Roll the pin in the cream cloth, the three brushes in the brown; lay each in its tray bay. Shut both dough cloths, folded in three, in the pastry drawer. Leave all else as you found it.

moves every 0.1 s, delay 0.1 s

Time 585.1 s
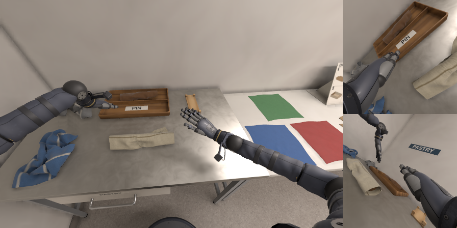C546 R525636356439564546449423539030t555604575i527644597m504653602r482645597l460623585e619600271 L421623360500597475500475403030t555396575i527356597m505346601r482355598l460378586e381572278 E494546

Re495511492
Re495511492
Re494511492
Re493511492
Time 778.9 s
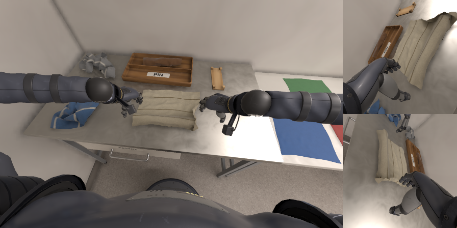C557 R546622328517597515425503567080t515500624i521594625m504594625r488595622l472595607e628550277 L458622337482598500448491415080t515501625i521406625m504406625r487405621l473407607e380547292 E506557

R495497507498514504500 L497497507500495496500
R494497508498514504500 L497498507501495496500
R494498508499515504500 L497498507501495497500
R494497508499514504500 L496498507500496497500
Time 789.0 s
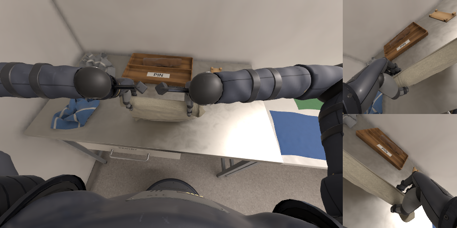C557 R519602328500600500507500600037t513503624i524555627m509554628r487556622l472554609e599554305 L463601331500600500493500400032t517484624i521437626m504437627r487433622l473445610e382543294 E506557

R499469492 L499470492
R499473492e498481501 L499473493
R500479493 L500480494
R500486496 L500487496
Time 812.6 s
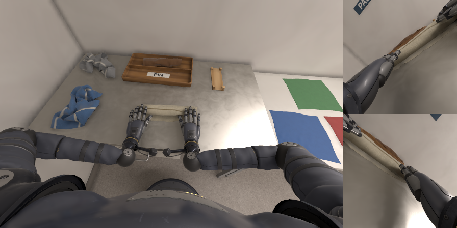C557 R522657328504585552506448585030t556604574i527643597m504654601r483644598l461622587e597607279 L466657332504585553494553415030t556397574i526357598m504346601r483355597l460377585e390593285 E506557

Lt499499500i500501500
R500497501 L500497501i500501500
R500489500i501500500m501497504r500499501 L500490501i500501499
R500483501i500501499 L500483501i500500498
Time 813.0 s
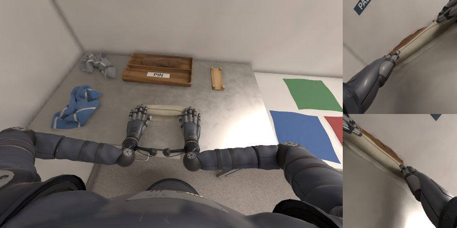C557 R522655328504586552506448585028t556604574i527642598m504652603r483643599l461622587e597607279 L466655332504585552494552415028t556396574i526359600m504348603r483355598l460377585e390593285 E506557

R500479501m500501499r500502498e503492507 L499479501m500499499
R500483505l499503497 L500483505m500499498
R500492512 L501491512e500492507
R501497522m500501499 L501496522
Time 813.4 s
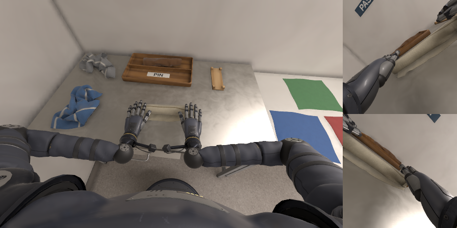C557 R522648330504586551506449586029t556604574i527643597m505652603r483645598l460623585e598604281 L466648334503586552494552415027t555396574i526360601m504347603r483356598l460377585e387589285 E506557

R502498530l500499500 L502498530
R502498535l500499501e499490511 L503498535499500500500
R502498537500499500500e498489513 L503498537
R502499535e497490511 L502498535
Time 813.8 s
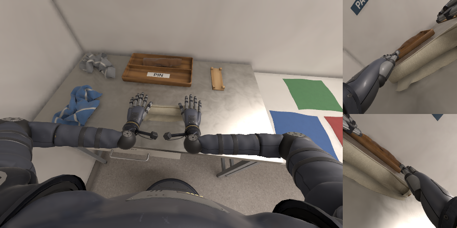C557 R523647343504586551506449586029t556604574i527643597m504653602r483645597l460623585e598601284 L466647347503586551494551414027t555396574i526360601m504347602r483356598l460377585e389587289 E506557

R502500531e496493509 L501499531
R501503523e496496506 L502503524
R501509515 L501509515
R501513509 L501512508
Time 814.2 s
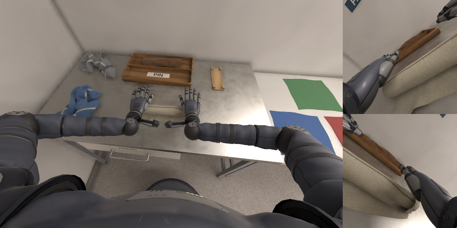C557 R523649355504586551506449586029t556604574i527643597m505653602r483645597l460623585e596598288 L467648359503586551494551414027t555396574i526360601m504347602r483356598l460377585e392586294 E506557

R501516504 L501516504
R500512501 L500512502
L500505500
hold
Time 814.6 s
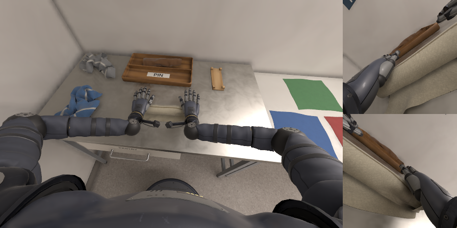C557 R523654357504586551506449586029t556604574i527643597m505653602r483645597l460623585e594600288 L467654361503586551494551414027t555396574i526360601m504347602r483356598l460377585e395589294 E506557

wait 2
R500501500
R500502500 L500501500
R500502500
R500502500
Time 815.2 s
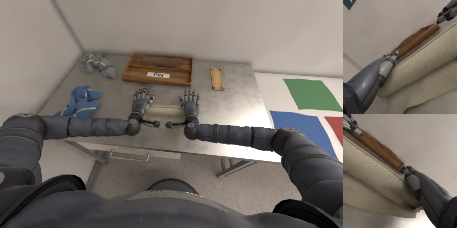C557 R523654357504586551506449586029t556604574i527643597m505653602r483645597l460623585e594600288 L467654361503586551494551414027t555396574i526360601m504347602r483356598l460377585e395589294 E506557

R500503499 L500501500
R500503499
R501503500 L500502500
L500502500
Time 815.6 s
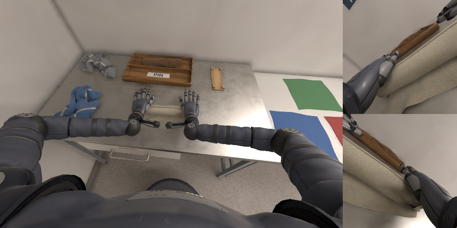C557 R523655357503586551506449586029t556604574i527643597m505653602r483645597l460623585e594600288 L467654361503586551494551414027t555396574i526360601m504347602r483356598l460377585e395589295 E506557

Rt499500500 L500502500
L500503500
R500502500
hold
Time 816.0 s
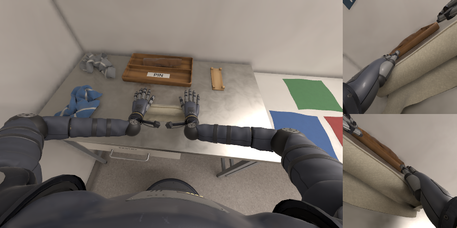C557 R524655357503586551506449586029t554604574i527643597m505653602r483645597l460623585e594600288 L467655361504586551495551414027t555396574i526360601m504347602r483356598l460377585e395589295 E506557

Rt502499500 L499503500
Rt501500500 Lt501501501
Rt502499500
hold
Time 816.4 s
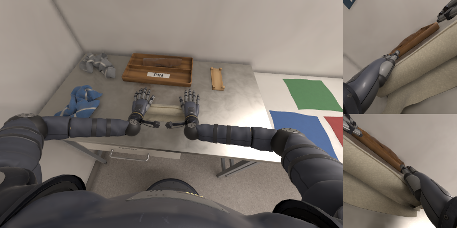C557 R523655357503586551506449586029t555604574i527643597m505653602r483645597l460623585e594600288 L467655361504586551495551414027t555396574i526360601m504347602r483356598l460377585e395589294 E506557

hold
Rt500500501
R500502498 L500503498
R500502495t501500501 L499503495
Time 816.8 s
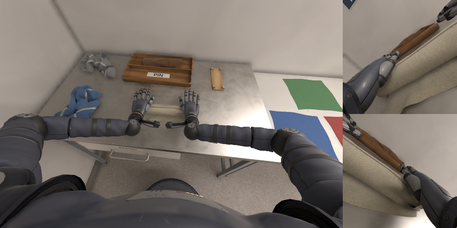C557 R523655357503586551506449586029t555604574i527643597m505653602r483645597l460623585e594600288 L467655361504586551495551414028t556396575i526360601m504347602r483356598l460377585e395589295 E506557

R501502492 L499503491t500500499
R500502488 L499503488
R500502486t498501500 L499503486
R499502486t500500499 L499503485500501501500t502500500
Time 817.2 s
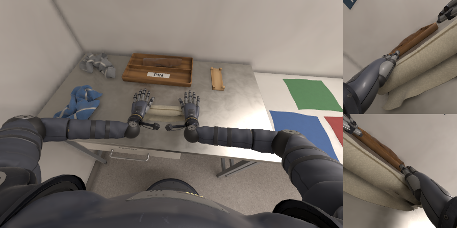C557 R523655354503586551506449586030t556604575i527643597m505653602r483645597l460623585e595601286 L467655358504586551495551414027t555396574i526360601m504347602r483356598l460377585e394590293 E506557

R499502486 L499502486
R499502486 L498502486
R499501486 L498502486
R499501486 L499502486
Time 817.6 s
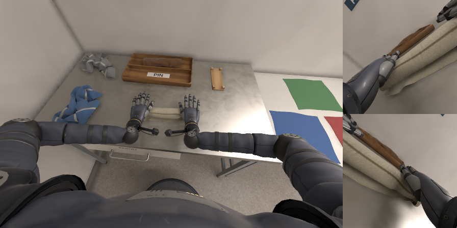C557 R523655347503586551506449586029t555604574i527643597m505653602r483645597l460623585e596603284 L467655352504586551494551414028t557396574i526360601m504347602r483356598l460377585e392590290 E506557

R499502486t501500501 L499502486t499500501
R499502486 L499501486
R499502486 L498502486
R499501487 L499502486t501501501
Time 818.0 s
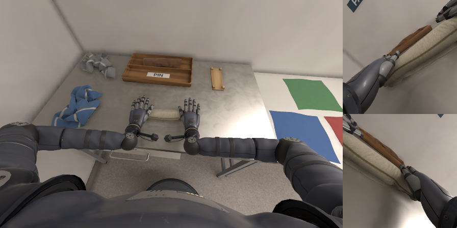C557 R522655341503586551506449586029t556604574i527643597m505653602r483645597l460623585e596605281 L466655346504586551494551414028t556396574i526360601m504347602r483356598l460377585e391591288 E506557

R499501487t500499501 L499502486
R499501487 L499502486
R499501489 L499502489t500501501
R499501491t500500501 L499502492t498500501
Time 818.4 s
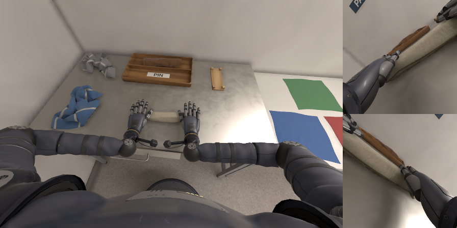C557 R522655335503586551506449586030t556604574i527643597m505653602r483645597l460623585e597606279 L466656339504586551494551414028t557396574i526360601m504347602r483356598l460377585e390592285 E506557

R500501495 L499502495
hold
hold
R500495501 L500495501
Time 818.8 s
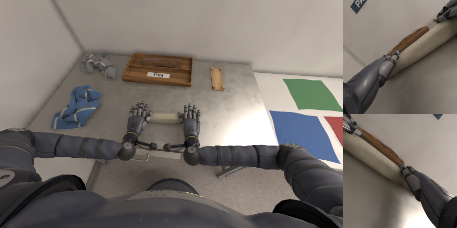C557 R522656333503586551506449586030t556604575i527643597m505653602r483645597l460623585e597607278 L466656337504586551494551414027t556396574i526360601m504347602r483356598l460377585e389593284 E506557

R500487501 L500488501
R500479501 L500479501
R500474500499500500500t500500499e505491508 L500473500499500500500
R501471501495501501500e505488510 L499471502496500500500t500500499
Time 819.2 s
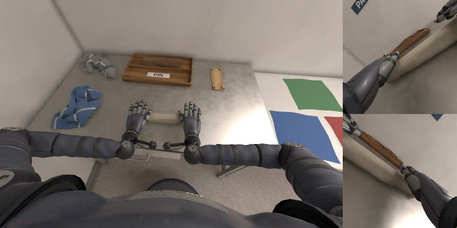C557 R522651333504586551506449586030t556603575i527643597m505653602r483645597l460623585e598606278 L466651337503586551494551414028t555396575i526360601m504347602r483356598l460377585e388591284 E506557

R502472504492501501500e505487510 L498472505492500501500
R504473506490501501500e505486510 L497473508490501501500
R506473507489501501500e506485511 L495474510490501501500
R507473509490501501500e506484511 L493474513490501501500
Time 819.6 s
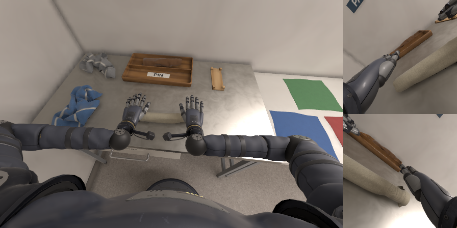C557 R523638334503591541507459591030t556604574i527643597m505653602r483645597l460623585e600600283 L465638338503591541493542409028t555396574i526360601m504347602r483356598l460377585e384583286 E506557

R509474511490501501500e506483510 L492474515489501501500
R511475513489501501500e507481510 L491475518489501501500
R512477514490501501500 L489477519490501501500
R510482512492501500500 L491481516492501501500
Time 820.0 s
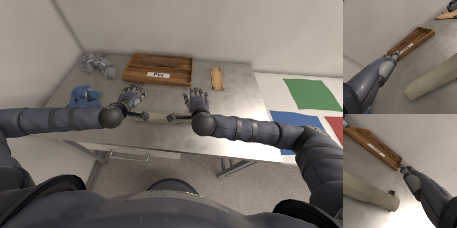C557 R527627338502597526509474596030t556603574i527643597m505653602r483645597l460623585e604592287 L461627344502596526491526404028t555396574i526360601m504347602r483356598l460377585e380572288 E506557

R507487509494501500500 L493486511494501500500t500499500
R504493505 L496493506
R501498501499500500500 L499498502499500500500
R500500500
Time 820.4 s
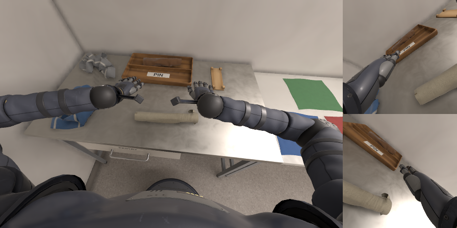C557 R530621342502599517511483598030t556603574i527643597m505653602r483645597l460623585e605588289 L458621349502598517489517402027t556396574i526360601m504347602r483356598l460377585e379566288 E506557

Lt501501500
hold
Lt500500501
Lt503502501i500498498
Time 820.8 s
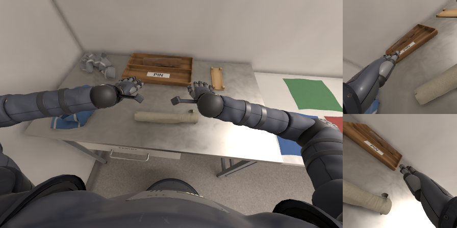C557 R530621342502599517510483598030t556603574i527643597m505653602r483645597l460623585e605588289 L458621349502599517490517402028t556396574i526360601m504347602r483356598l460377585e379566288 E506557

Lt518518511i499506506m500506506r500502502l500500501
Lt521547529i497516513m500519515r502510510l502503504
Lt500575544i496526519m500530519r503518515l505506507
Lt457589539i496526516m500536515r504525517l508512512
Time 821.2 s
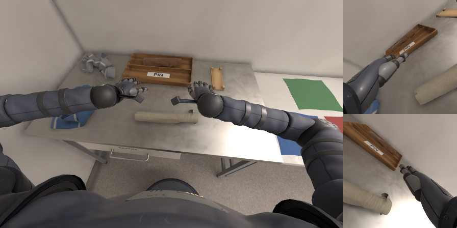C557 R530621342502599517510483598030t556603574i527643597m505653602r483645597l460623585e605588289 L458621349502599517490517402045t576425594i524370611m504360613r484362604l461379587e379566288 E506557

Lt446571522m500526509r503525514l509513512
Lt455542504i499511505m500516504r502518508l506510508
Lt478519497r501511504l503504503
Lt489508498i500502501l502504503
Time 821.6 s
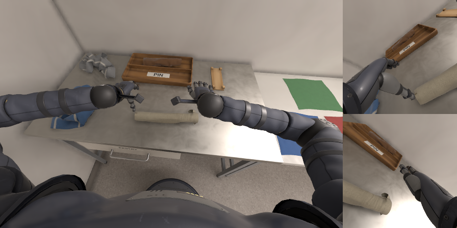C557 R530621342502599517510483598030t556603574i527643597m505653602r483645597l460623585e605588289 L458621349502599517490517402096t522507625i521393624m504392625r487390620l470392600e379566288 E506557

Ll501503502
Rt502499501i500499502
Rt517484510i498492509m500495505r500498502
Rt522456528i497482517m500481515r501490510l502497504
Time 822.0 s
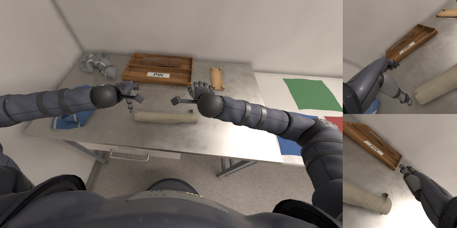C557 R530621342502599517510483598030t558603575i527643598m505653602r483645597l460623585e605588289 L458621349502599517490517402096t515512623i521394624m504394626r488393621l472398603e379566288 E506557

Rt503427543i496473521m499468519r503480517l504495506
Rt461411541i496474517m499469515r504474518l508489512
Rt441425523m500476509r504472514l509487512
Rt457457506i499489505m500484504r502482507
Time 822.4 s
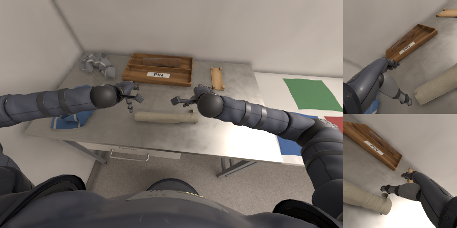C557 R530621342502599517510483598082t553519624i522614621m504619623r486621616l466615594e605588289 L458621349502599517490517402096t515512623i521394624m504394626r488393621l472398604e379566288 E506557

Rt480479497r501491503l503496504
Rt491492497m500495500r500497501l502496503
R499501499t493507500i500492502m500491500r500491501l502491506 L501501498t500488501i500507501m500508499r500508500l500507504
R497502497499500500500t495515501i500488502m500487500r500487500l502489506 L504502495499500500500t500484501i500512501m500512499r500513500l500510505e503498504
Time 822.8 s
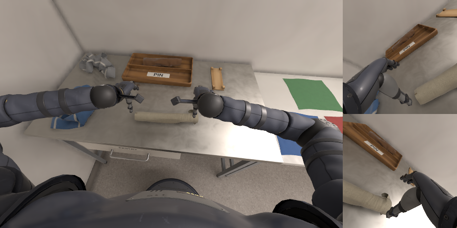C557 R530621342502599517510483598096t518489623i521606624m504606625r488607621l471606601e605588289 L458621349502599517490517402096t515512623i521394624m504394626r488393621l472398604e379566288 E506557

R494504496497499500500t498509501i500487501m500488500r500488500 L508504492497499500500t500486501i500513501m500512500r500512500l500505502
R491507495496499501500t499505500i500490500m500490500r500495500l500493503 L511506491496499500500t500495500i500505500m500506500r500505500l500503501
R490509494496499501500t500503500i500497500m500495500r500494500l500498501 L511509489495499501500t500498500i500505500m500506500r500505500
R491510494495499500500t500501500i500502500m500500499r500496500l500497501 L511510489495499501500t500495500i500502500m500501500r500504500
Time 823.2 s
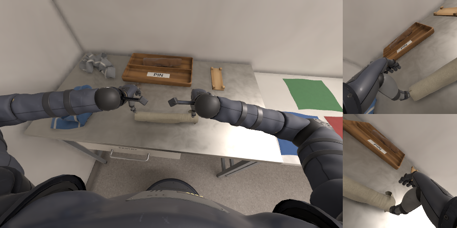C557 R527623340501599512510488599075t515501624i521591626m504592625r488594622l472594607e603589290 L462624346501599512491512401075t515497624i521407626m504407625r488406621l472407608e381567290 E506557

R492511495495499500500t500508500i500498500m500499500l500497501 L510511491495499500500t500499500m500503500r500503500
R494511496495499501500t500502500i500499499l501500500 L508511493495499500500i500501500r500501500l500501501
R495512497495499501500t500505500i500499500m500497500l500499501 L506511495495499501500
R496512498496499500500t500498500i500499500m500499500 L504512496495499501500
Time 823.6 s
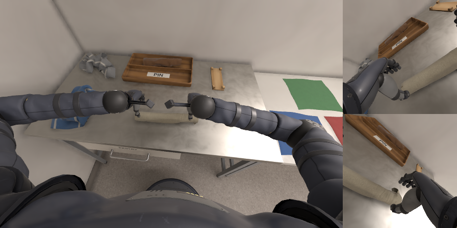C557 R524628337500600505508495600069t515506625i521590625m504590625r488590621l472593608e600591291 L466628342500600505492505400070t515495624i521410625m504410625r488410621l472408608e385570294 E506557

R498513499496499500500i500499500 L502514498496499500500
R499514499e500502498 L501514500l500498499
R500514500e501502498 L500513500
R501511500 L500511499
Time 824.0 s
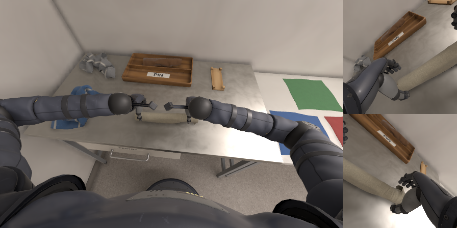C557 R523635337500600500507500600069t515505625i521589625m504589625r488590621l472591608e599593290 L466635341500600500493500400070t515495624i521410625m504410625r488410621l473411609e387572295 E506557

R501507500 L500507500
R500503500 L500503500
hold
hold
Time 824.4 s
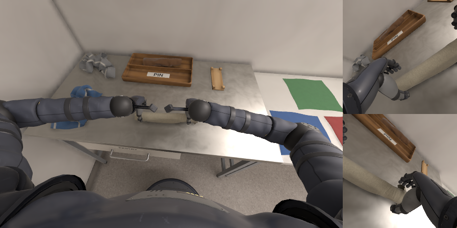C557 R523637337500600500507500600069t515505625i521589625m504589625r488590621l472591608e599594289 L466637341500600500493500400070t515495624i521410625m504410625r488410621l473412609e387574295 E506557

hold
R500503500 L500503500
R500506500 L500507500
R500510500 L500510500
R500513500 L500512501
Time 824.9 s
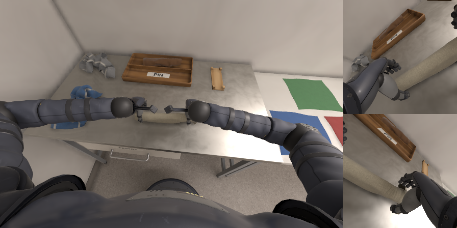C557 R523639337500600500507500600069t515505625i521589625m504589625r488590621l472591608e599594289 L466639341500600500493500400070t515495624i521410625m504410625r488410621l473412609e387575295 E506557

R500515500 L500514500500501500500
R500514500 L501514500e503503501
R500511499 L501511500
R500508499 L500508500
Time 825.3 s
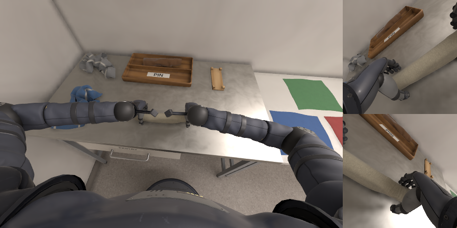C557 R523645337500600500507500600069t515505625i521589625m504589625r488590621l472591608e599597287 L467645341500600500492500400070t515495624i521410625m504410625r488410621l473412609e388577295 E506557

R500504500
R500501500
L500500500
hold
Rt500503500i500496500m500496500r500495500l500494501 Lt500496500i500504500m500504500r500505500l499501500
Rt500504500i500495500m500495500l500493501 Lt500495500i500505500m500505500l499502500
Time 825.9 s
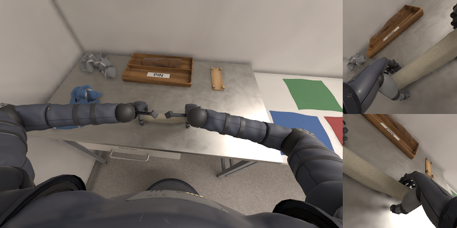C557 R523647337500600500507500600069t515505625i521589625m504589625r488590621l472591608e599598286 L466647341500600500492500400070t515495624i521410625m504410625r488410621l473412609e389578295 E506557

Rt500504500i500495500m500495500r500495500l500494500 Lt500495500i500505500m500505500r500505500l499501499
Rt500504500i500495500m500495500r500495500l500496500 Lt500495500i500505500m499505500r500505500l499499499
Rt500504500i500495500m500495500r500495500l500496500 Lt500495500i500505500m499505500r500505500l499497498
Rt500504500i500495500m500495500r500495500l500495500 Lt500496500i500505500m500505500r500505500l499497498
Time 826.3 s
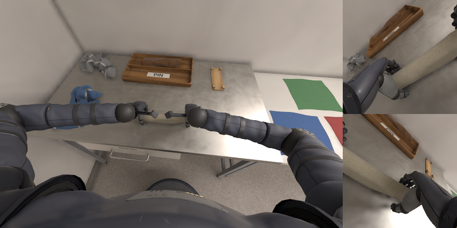C557 R523647337500600500507500600060t515509625i521583625m504584625r488585621l472583609e599598286 L466647341500600500492500400059t515490624i521416625m504416625r488416621l473417611e389578295 E506557

Rt500504500i500495500m500495500r500495500l500495500 Lt500496500i500505500m500505500r500505500l499492498
Rt500504500i500495500m500495500r500495500l500495500 Lt500496500i500505500m500505500r500505500
Rt500504500i500495500m500495500r500495500l500495500 Lt500496500i500505500m500505500r500505500
Rt500504500i500495500m500495500r500495500l500495500 Lt500496500i500505500m500505500r500505500
